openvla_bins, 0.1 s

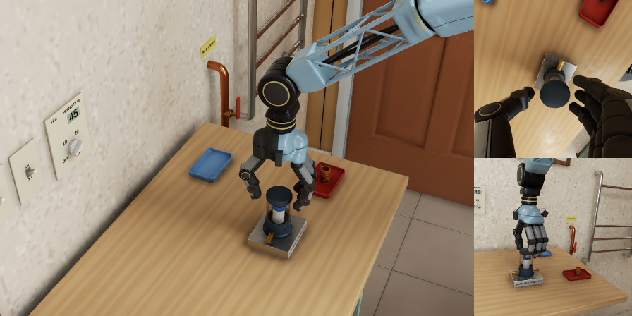R 90 75 1457, 0 79 61, 100 6 -7, 78, tips 0 -48 175, 30 45 178, 0 53 178, -30 45 178. Camera 1083, 0 -79 -61

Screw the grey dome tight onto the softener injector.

130 122 123 128 125 126 154 128 128 128 128 128 128 128 128 128 128 128 128
